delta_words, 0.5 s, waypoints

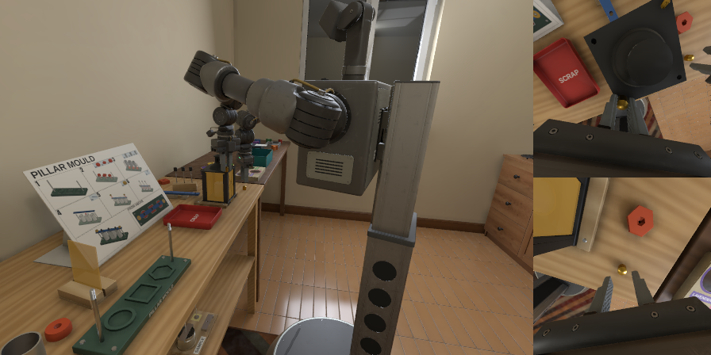R -99 408 1270, 0 100 0, -40 0 92, 34. L -158 299 1071, 0 100 0, 74 0 67, 18. Base. Camera 1267, 1 30 95, 100 -2 0

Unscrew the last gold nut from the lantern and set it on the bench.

R right 0 L left 1 ccw 65 close 18 B500500500
